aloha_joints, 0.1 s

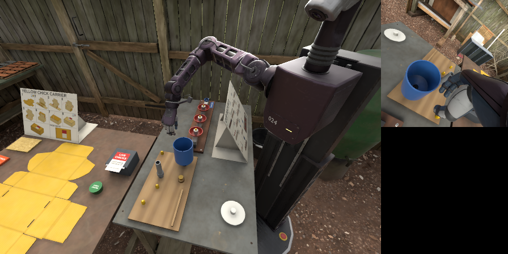R joints 34 98 -61 113 104 -38 -30, 347 -366 197, -13 -5 -99, 78 61 -13, 24, tips 13 21 104, 20 58 105, 5 58 105, -8 34 56, -18 33 51. Torso joints 731. Base. Camera 603 221 758, -39 -65 -65, -85 53 -3
[0.600, 1.708, -1.057, 1.980, 1.811, -0.655, -0.529, 0.30, 0.013, 0.021, 0.104, 0.020, 0.058, 0.105, 0.005, 0.058, 0.105, -0.008, 0.034, 0.056, -0.018, 0.033, 0.051, 0.731, 0.000, 0.000, 0.000]

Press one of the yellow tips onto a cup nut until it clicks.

[0.683, 1.457, -0.929, 1.850, 1.745, -0.935, -0.619, 0.30, 0.013, 0.021, 0.104, 0.020, 0.058, 0.105, 0.005, 0.058, 0.105, -0.008, 0.033, 0.056, -0.018, 0.033, 0.051, 0.731, 0.000, 0.000, 0.000]
